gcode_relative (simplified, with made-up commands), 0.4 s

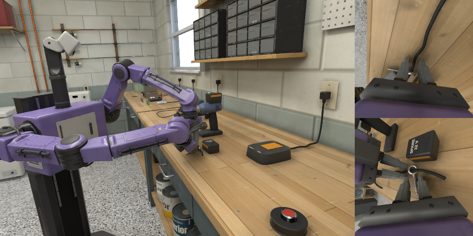R 594 174 28, -9 77 -64, 79 -34 -51, 22. L 571 239 18, 9 -10 -99, 51 86 -4, 26. Camera 937 -610 383, -44 86 -25, 89 44 -6

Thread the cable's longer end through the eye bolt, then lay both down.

T1 G91 G1 X4.2 Y-32.3 Z47.1
T2 G91 G1 X-18.7 Y10.9 Z55.3
